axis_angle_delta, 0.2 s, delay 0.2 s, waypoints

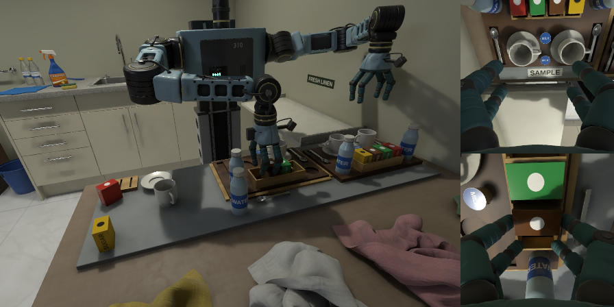R 449 0 76, 0 2 -100, 100 -1 0, 46, tips 18 -31 131, 19 31 131, -19 26 131, -19 -26 131. L 390 398 222, 0 0 -100, -5 -100 0, 79, tips 19 48 131, 19 -47 132, -19 -48 131, -19 48 131. Base. Camera 984 -259 420, -86 25 -45, 30 95 -4

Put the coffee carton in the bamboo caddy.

right position: 0.0 -0.1 -0.5; rotation: -0.48 0.12 0.87 0.6; gripper: 5.1; thumb: 0.0 -0.3 0.0; index: 0.0 0.3 0.0; middle: 0.0 0.3 0.0; ring: 0.0 -0.3 0.0
left position: 0.0 0.0 0.0; gripper: 7.9; thumb: 0.0 0.0 0.1; index: 0.0 0.0 0.0; middle: 0.0 0.0 0.0; ring: 0.0 0.1 0.0
base: 0.0 0.0 0.0
